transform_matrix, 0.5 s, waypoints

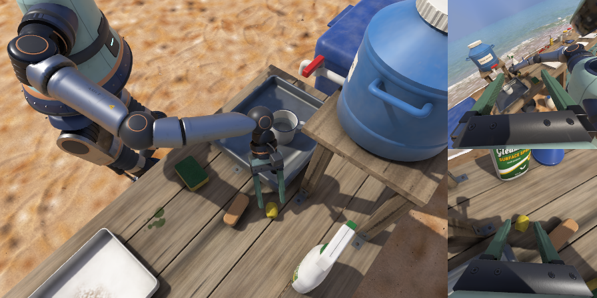R 590 -487 48, 12 -60 -79, -99 -17 -2, 49. L 253 113 539, 26 -93 -25, -95 -20 -23, 80. Camera 478 -797 807, -1 54 -84, 100 -5 -4
right matrix: 0.119 -0.986 0.117 0.590 -0.780 -0.166 -0.604 -0.487 0.615 -0.019 -0.788 0.048; gripper: 0.049
left matrix: -0.166 -0.951 0.261 0.253 -0.298 -0.204 -0.933 0.113 0.940 -0.233 -0.249 0.539; gripper: 0.080

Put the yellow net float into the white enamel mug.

right matrix: 0.099 -0.990 0.102 0.593 -0.782 -0.141 -0.607 -0.501 0.615 -0.019 -0.788 0.012
left matrix: -0.167 -0.951 0.261 0.253 -0.298 -0.204 -0.933 0.113 0.940 -0.233 -0.249 0.539
